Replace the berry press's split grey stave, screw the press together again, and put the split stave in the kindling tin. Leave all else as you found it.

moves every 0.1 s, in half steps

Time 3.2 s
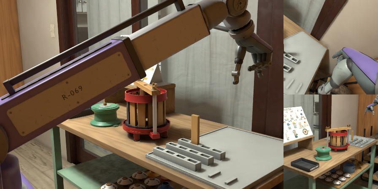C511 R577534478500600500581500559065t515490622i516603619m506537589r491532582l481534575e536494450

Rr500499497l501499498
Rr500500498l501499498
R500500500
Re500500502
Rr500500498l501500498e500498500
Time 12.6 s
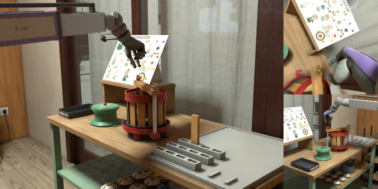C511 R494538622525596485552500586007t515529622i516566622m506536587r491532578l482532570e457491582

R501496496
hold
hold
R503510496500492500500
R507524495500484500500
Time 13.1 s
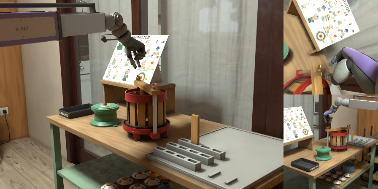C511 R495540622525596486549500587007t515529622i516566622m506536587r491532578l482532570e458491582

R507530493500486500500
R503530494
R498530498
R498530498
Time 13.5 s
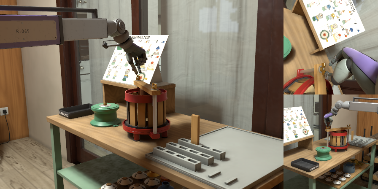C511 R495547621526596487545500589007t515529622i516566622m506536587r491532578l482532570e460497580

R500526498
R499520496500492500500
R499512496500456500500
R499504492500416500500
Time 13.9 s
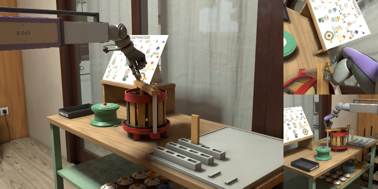C511 R495551621528596491528501596007t515529622i515566622m506536587r491532578l482532570e461501578

R501498490500390500500
R501496492502384500500t500508498i501496500m500500499r500499499
R501496494502382502500t501518494i502485497m500498496r500499496l501499497
R503496492502390502500t502525490i504476493
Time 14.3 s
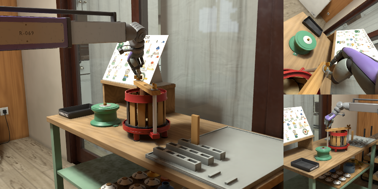C511 R495551621527596513453501588000t517538620i516561622m506535585r492531576l482532569e479501572

R503496494502426502500t501515494i503484495m500498496r500499496l502499496
R503494494502466502500t499506498i501493498m500498496r500499496l502500496
R499494496t500502500i499500500m500498496r500499496l502500496
Rt500501500i499502501m500499496r500499496l501499496
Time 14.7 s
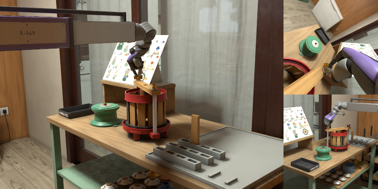C511 R495551621522596519434500575000t516541619i516558621m506533581r492530572l483531563e488501574

Rt499497501i499504501m500499496r500499496l501499496
R498496498t500499500i500501500m500500499r500500499l500500499
R498496500t500501500i500498499m500500502r500501502l500501502
R496496501t500495501i500503500m500501503l499501504
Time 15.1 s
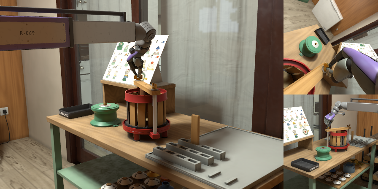C511 R495550621522596519434500575000t516540620i516558621m506533580r492530572l483531562e488501574

R496496501t499489501i499510501m500501503r500501503l499501504
R494496501t499489501m500501503r500501503
R494496503t499490501i499509501m500501503l500501502
R501496510t500491501i500509501m500501503r499500503l500500504
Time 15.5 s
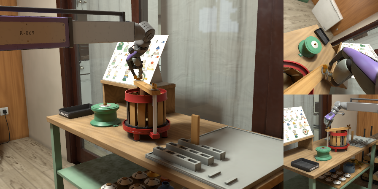C511 R494550622522596519434500575010t515527621i515570623m506535584r492531575l482532566e488501575

R515496526t500493501m500501503l500500505
R511498538i500504500m500501502r500500502l500501502
R490498543m500501502l500501502
R463496531t499500500i500499500
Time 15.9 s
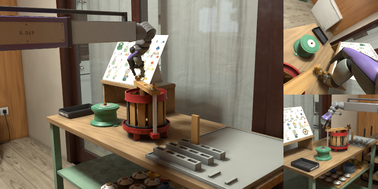C511 R494550630522596519434500575022t516519622i515575623m506536586r492531578l482532569e489501582

R448496511t499502500
R450496483l500500501
R461496460t501505499l500500501
R485496448t504506499
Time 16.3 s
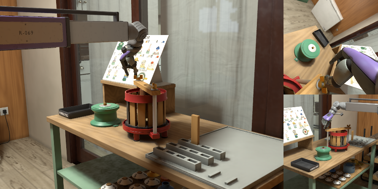C511 R486550627522596519434500575018t510523621i516574623m506536587r492531578l482532570e481500580

R511498445t507503500
R536500458
R551500481t505496501
R552498507t503493502
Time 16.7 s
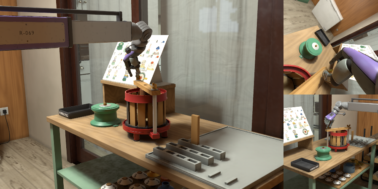C511 R493550621522596519434500575013t519527621i516574623m506536587r492531578l482532570e485500574

R540496532t500492502
R516496547t497493501
R489498549t495495500
R465498536t495498500
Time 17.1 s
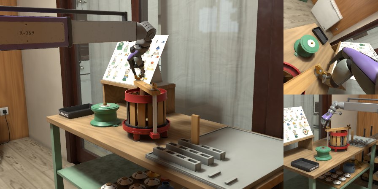C511 R495550630522596519434500575025t518515623i516574623m506536587r492531578l482532570e489500581

R448496513t495502500
R447496487t496505499
R459494462t500508499
R481494447t504509499
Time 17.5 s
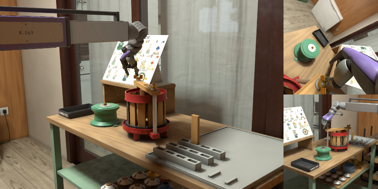C511 R486549627522596520434500575020t507521621i516574623m506536587r492531578l482532570e481500580

R508496443t509506500
R534500456t509501501
R552500477t508497501
R552500505t505493502
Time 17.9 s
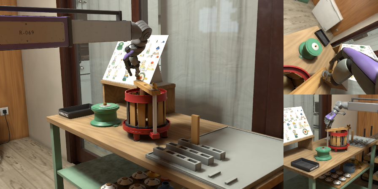C511 R492549621522596519434500575012t519528621i516574623m506536587r492531578l482532570e485500574

R542500530t501491502
R518498545t498491502
R491498549t496493501
R465496536t495497500
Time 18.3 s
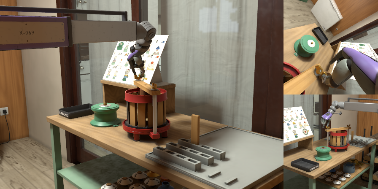C511 R495549630522596519434500575025t519515623i516574623m506536587r492531578l482532570e489500581

R450496513t494501499
R449496487t496505499
R456496464t499508499
R479496449t504509499
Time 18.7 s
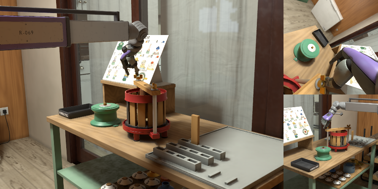C511 R486549627522596520434500575021t506519621i516574623m506536587r492531578l482532570e481500580

R506496442t508507500
R532498454t509502501
R550500474t508497501
R552500501t506493502
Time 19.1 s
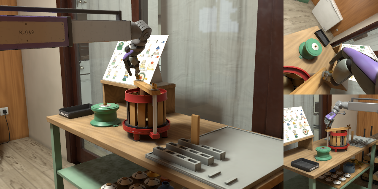C511 R492549621522596519434500575012t519528621i516574623m506536587r492531578l482532570e484500574

R545500528t502491502
R520498545t498492502
R493498550t496494501
R467496538t495497500
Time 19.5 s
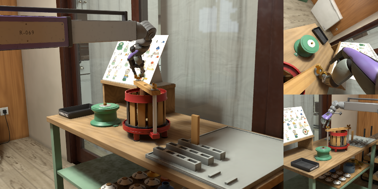C511 R495549630522596519434500575024t520516623i516574623m506536587r492531578l482532570e489500581

R449496515t494501500
R447496489t495505499
R456496464t498508499
R479494449t503510499
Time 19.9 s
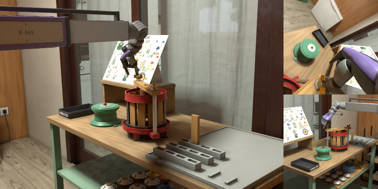C511 R486549628522596520434500575021t506519621i516574623m506536587r492531578l482532570e481500581

R504496442t508507500
R530498454t510502500
R548500474t509497501
R550500501t506493502
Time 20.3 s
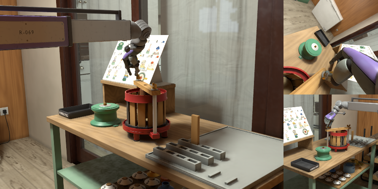C511 R492549621522596520434500575011t518529620i516574623m506536587r492531578l482532570e484499574

R537500525t503490502
R518498531t499494501
R506498519t497498500
hold
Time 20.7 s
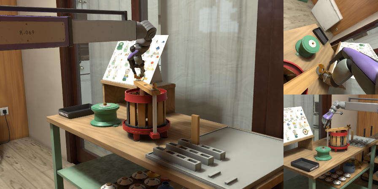C511 R496549626522596519434500575019t517521622i516574623m506536587r492531578l482532570e489499579

Rt497500500
hold
R501498494t499502500i499497500
R512500485t500506500i500494500
R522504475t500509500i500493500
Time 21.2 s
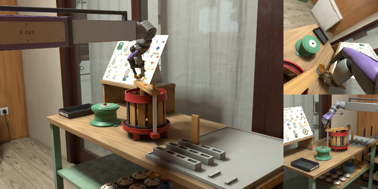C511 R496549625522596519434500575016t515523622i515571623m506536587r492531578l482532570e490500578

R519502478t500510500i500492499
R508500489t500504500i500494499
Rt500504500
Ri500499500
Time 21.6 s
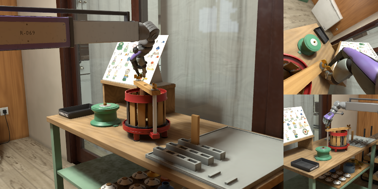C511 R499550623522596519434500575004t515531622i516563622m506536587r492531578l482532570e492500576

Ri500501500
hold
Ri500501500
Rt501506498i501495499m500500499r500500499l501500500
Rt500503500i500497500m500501500r499500500l500500501
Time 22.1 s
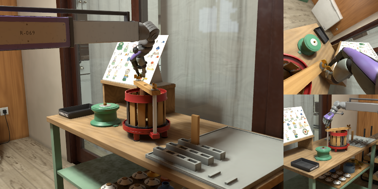C511 R499550623522596519434500575001t515534622i516563622m506536587r492531578l482532570e492500576

Rt500504500i501497499
Ri500501500m500500501
Rt500503500i500501500
Rt500503500i499504501
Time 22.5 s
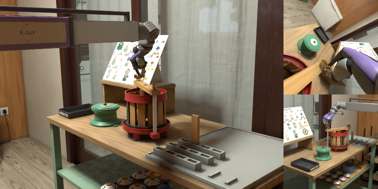C511 R499550623522596519434500575000t515538622i516561622m506536587r491531578l481532571e492500576

Rt499504500
hold
Rt499504500i500498500
Rt500505500i501496500
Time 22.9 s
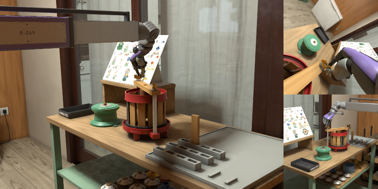C511 R499550623522596519434500575000t515539622i515564622m506537588r491531578l481532571e492500576

Ri501495499
Ri501495499
Rm500499499
Rt499504498i499502500
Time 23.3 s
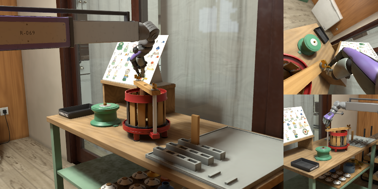C511 R499550623522596519434500575000t516540624i517559622m506537588r491531578l481532571e492500576

Rt500510495i500497499m500498497r501500498l501500499
Rt501515493i501491498m500498496r501499496l502499496
Rt501517493i502487497m500498496
Rt501515494m500498496r500499496l502500496
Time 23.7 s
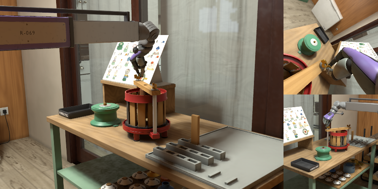C511 R499550623522596519434500575000t516542622i516559622m506537586r492530575l482531567e492500576

Rt501517493i502487496m500498496r500499496l502500496
Rm500498496r500499496l501500496
Rm500498496r500499496l501499496
Rm501498496r500499496l501499496
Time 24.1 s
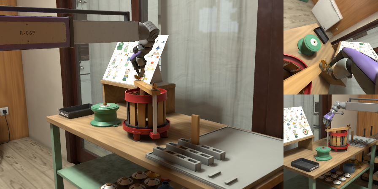C511 R499550623522596519434500575000t516543622i516559622m506536583r492529571l483531562e492500576

Rm501498496r500499496l501500496
R499496496m501499496r500499496
R499492496m500499496r500499496l500500498
R499486496
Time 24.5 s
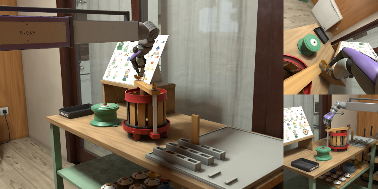C511 R499549623522596519434500575000t516543622i516559622m506536581r492528567l484530558e492500576

R501480496
R500478498t501516494i502486496m500499496r500501498l500501500
R500478498
R498482498
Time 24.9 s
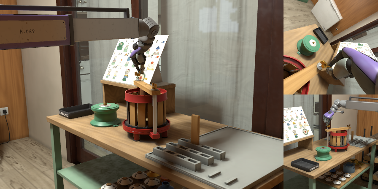C511 R499546623522596519434500575000t515542623i516558621m506536578r492528565l483531557e492497576

Rt502517492m500499496r499500497
R500492498
R500496498
Ri502488496m501499497
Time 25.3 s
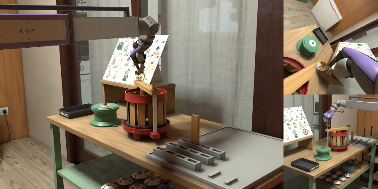C511 R499545623522596519434500575000t515542623i516558621m506535575r492528564l483531557e492496576

hold
R497494496500502500500
R491488493500506500500t502516493m500499497
R476488487500514502500
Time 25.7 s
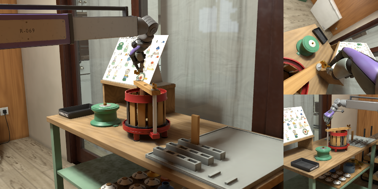C511 R498544622522596519436500577000t515543622i516559622m507534573r492528564l483531557e491495576

R455496478500528502500
R436518469497538504500
R424544466497546504500m500499498
R428570466497546504500
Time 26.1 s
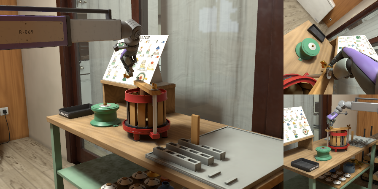C511 R485550617524596511459500591000t515543622i516559622m507534572r492528564l483531557e475498569

R432588469500542502500
R438598469500538502500
R443602472499534504500
R451608475499530504500
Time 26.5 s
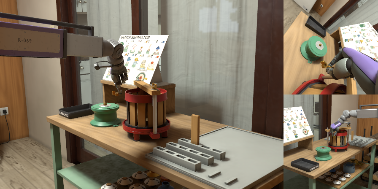C511 R473570611524597504483500599000t515543622i516559622m507534572r492528564l483531557e457515562

R460612481500524502500
R468614484500520500500
R474614486500518500500
R477608489500514502500
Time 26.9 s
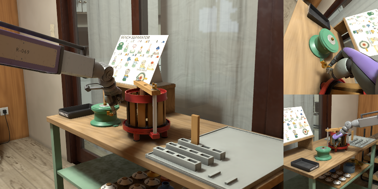C511 R467593608523597501497500600000t515543622i516559622m507534572r492528564l483531557e448534560

R481592489500510502500
R487568492500506500500
R493544495
R498526498500502500500
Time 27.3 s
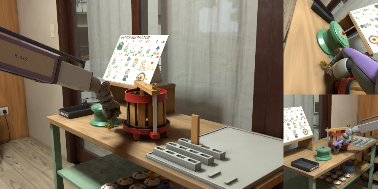C511 R465606607523597500501500600000t515543622i516559622m507534572r492528564l483531557e444547559

R500514498
R500508498
hold
hold
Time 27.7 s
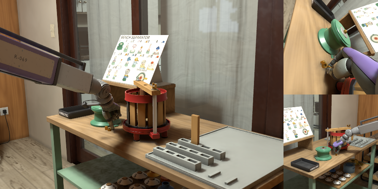C511 R465608607523597500502500600000t515543622i516559622m507534572r492528564l483531557e444549560

Rt503515494i502486496m500499498
hold
Rt503512495i502490497m500499499r500500499
R500496498t500505498i500497499m501500500l501500500
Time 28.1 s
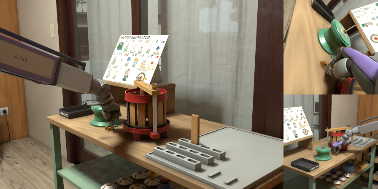C511 R465608607523597500502500600000t516542623i516559622m507533571r492528564l483531557e444549560

Rt500500499i500501500m500500501r500500499l500500499
R500496498i500501500r499500500l500500501
Rt500500499i500501500r499500500l500500501
Rt500499500i500501500r500500501
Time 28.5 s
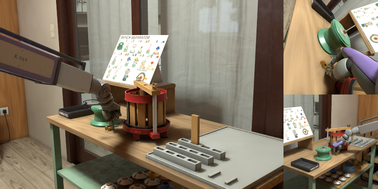C511 R465608607523597500502500600000t515541622i516561622m507533572r491528565l482531556e445549560

Rt500497500i499503500r500500499
Rt500492500i499507501m500501503r500500503l500500502
Rt500489500i499508501m500502505r500501506l500499506
Rm500501509l500500510
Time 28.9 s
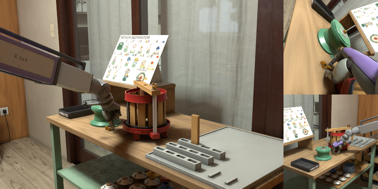C511 R465608607523597500502500600004t515532622i515568623m507535576r492529569l482531560e445549560

Ri500502500m500501506l500500505
Ri500499500r500501503l500502508
Ri500498500m500501506r500501503
Ri500498500r500501503
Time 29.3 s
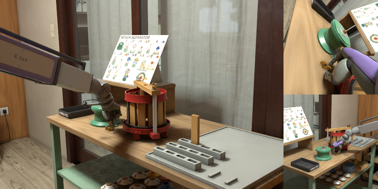C511 R465608607523597500502500600007t515529622i515567623m507535584r492530575l482532568e445549560

Ri500498500r500501503
Rr500501502
R500494498l500500502
R500490498
R500476498m499501501
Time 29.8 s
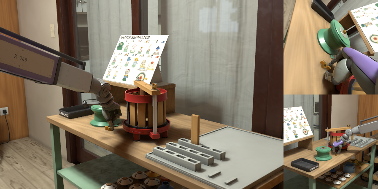C511 R465607607523597500502500600007t515529622i515566623m507536586r492531578l481532571e445548560

R500460498
R503436496
R507414493
R510394489500502500500
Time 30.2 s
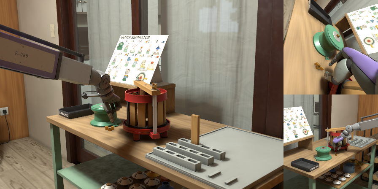C511 R466596607523597500502500600007t515529622i515566623m506537587r492531578l481532571e445538559

R512380485500504500500
R517374482500508500500
R526376475500510502500
R537384465500512500500
